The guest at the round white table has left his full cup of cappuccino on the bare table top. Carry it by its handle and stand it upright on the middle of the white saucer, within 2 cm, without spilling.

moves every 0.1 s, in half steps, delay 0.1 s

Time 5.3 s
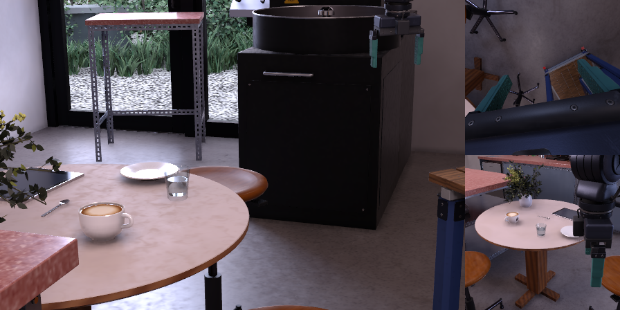C514 R607570763501600507598498518110e679432696

hold
R497500497501500502500
R490500493502498505500
R472500477508494512500
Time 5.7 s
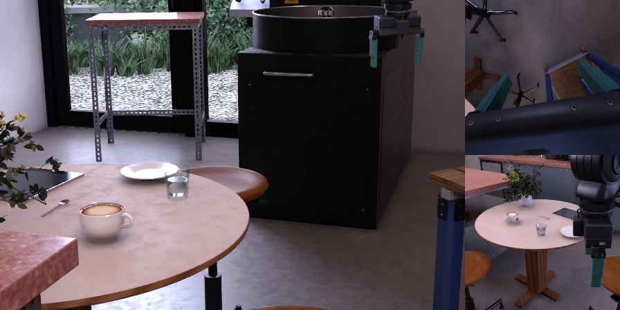C514 R606570763501600507598498518110e680431696

R450502457511490519500
R418504432515484528500
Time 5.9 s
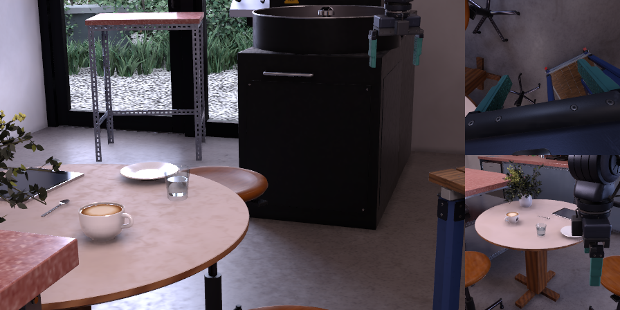C514 R605570762498600508598500519110e680431695

R395506409515478533500
R380508394517474536500
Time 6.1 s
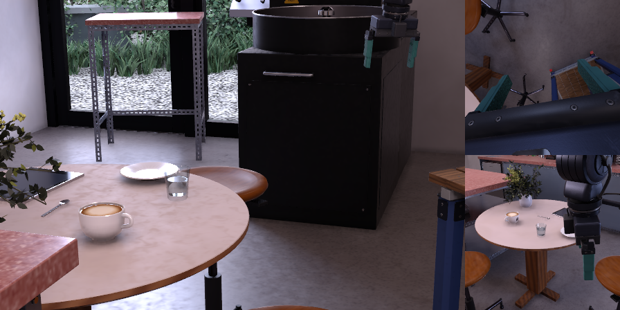C514 R599570757491599512597506523110e680430692

R374508388518474534500
R372508387517474532500
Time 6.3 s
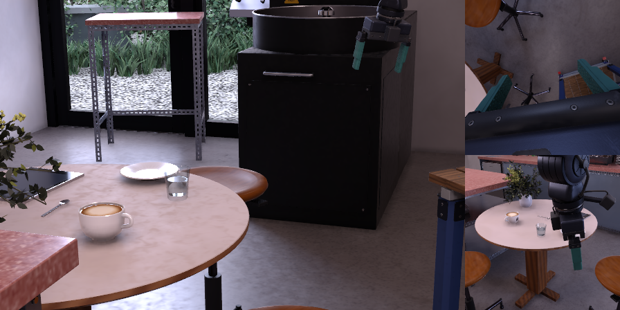C514 R589571749480597515594515530110e680430690

R373508384514474526500
R375510383509474520500
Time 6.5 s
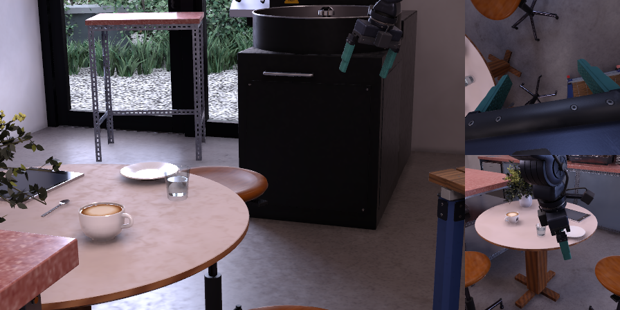C514 R579572739470593519590521538110e677430688

R376512381506474513500
R377514380501474508500e425518486
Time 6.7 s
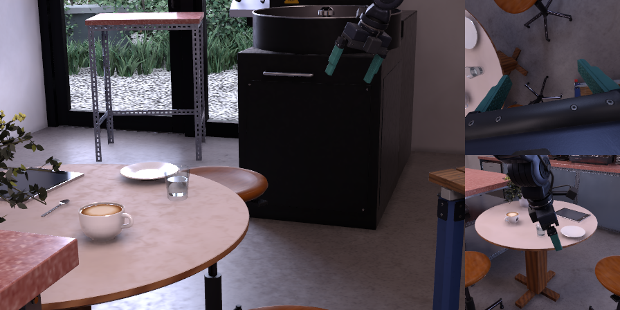C514 R565573727461590519584526547110e670431685

R379514379500474504500
R381516378499474503500
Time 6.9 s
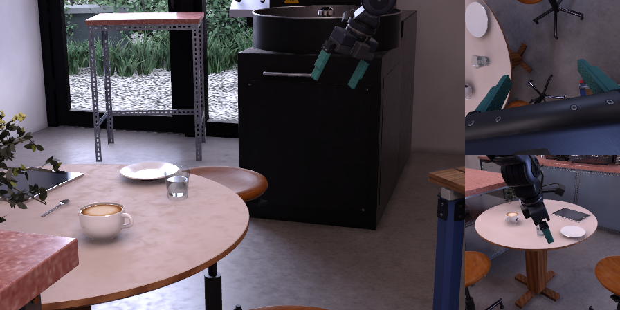C514 R557574719459589517581527552110e667432685

R380516381501476502500
R380518381501476502500
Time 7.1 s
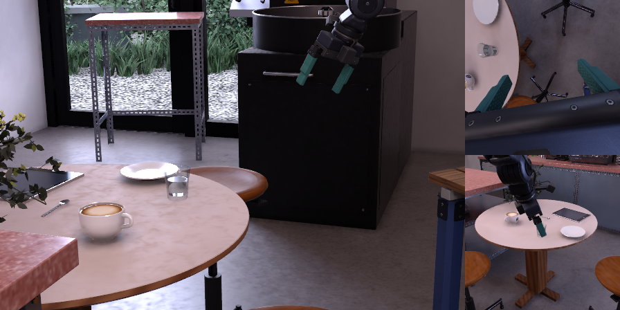C514 R547575709457589514576528558110e660434684

R380518381501476502500
R380520381501474502500
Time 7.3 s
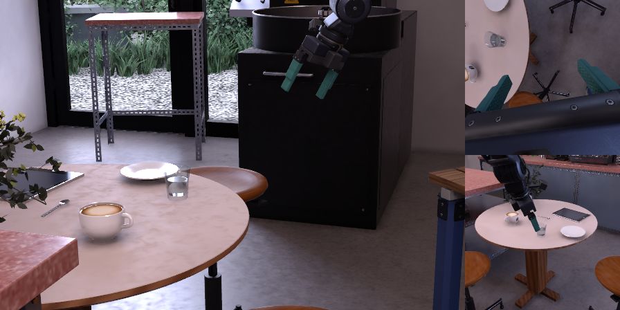C514 R535577696455589510571528565110e649438682

R380520381502474504500
R380522381502476504500e408548476
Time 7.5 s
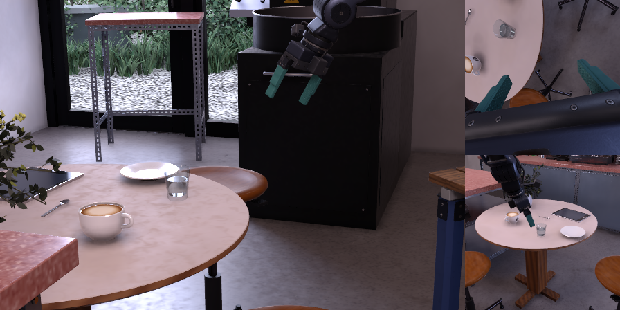C514 R524578686455589507566528570110e641442681

R381522383502476504500e407550470
R381524383502476504500
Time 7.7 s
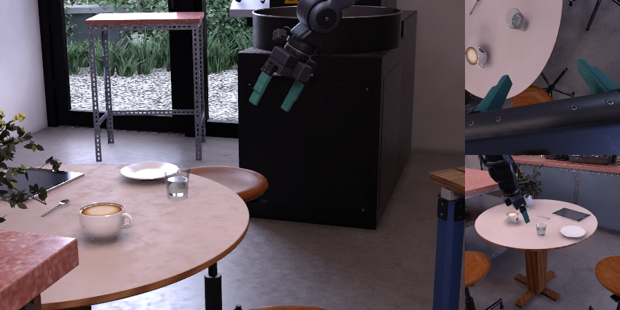C514 R514580676453588505560528575110e633446679

R383526382503476503500
R383528382504476505500
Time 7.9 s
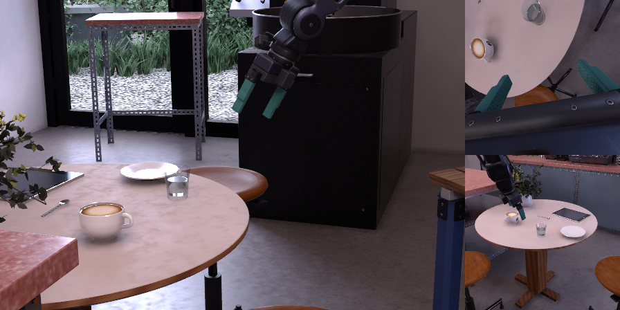C514 R507582669453588503556528578110e629448677

R384528384504478505500
R383530386508480503500
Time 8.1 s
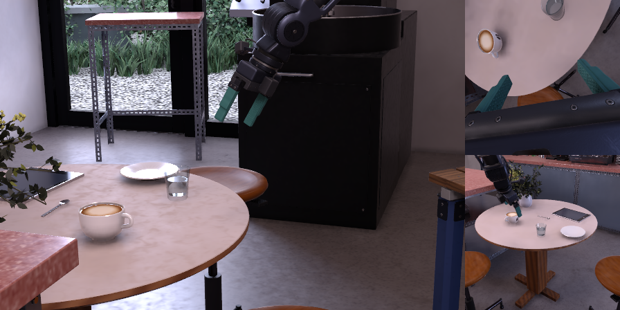C514 R497584659452588500550527582110e621454675

R383532386512482503500
R383534386517484503500
